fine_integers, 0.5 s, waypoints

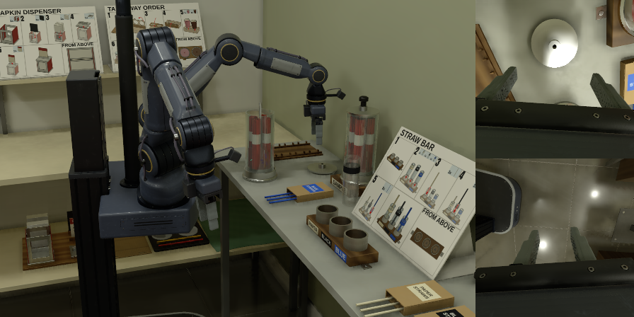R 153 -562 162, 12 5 -99, 31 -95 -1, 46. L 614 138 131, 4 -1 -100, -13 -99 0, 110. Base. Camera 14 -1926 799, 14 93 -33, 99 -15 0
15350,-56187,16226,-30697,-4918,-2038,4563,61447,13783,13125,31304,-2086,630,10998,0,0,0

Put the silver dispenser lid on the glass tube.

2934,-63016,15671,-30294,-6355,-2568,4563,63956,13771,7670,31389,-1742,7,10998,3,3,-5
